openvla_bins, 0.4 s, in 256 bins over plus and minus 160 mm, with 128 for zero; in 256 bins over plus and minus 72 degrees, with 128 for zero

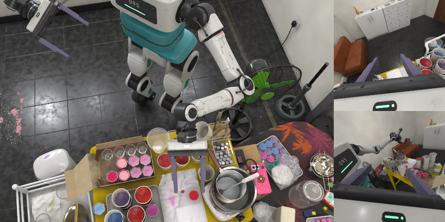R -338 -268 1108, 84 53 9, -54 84 4, 128. L 75 260 998, 6 99 13, -99 4 10, 79. Camera 1347, 0 -43 -90

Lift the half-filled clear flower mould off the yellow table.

128 128 128 128 128 128 255 139 149 166 135 111 108 152
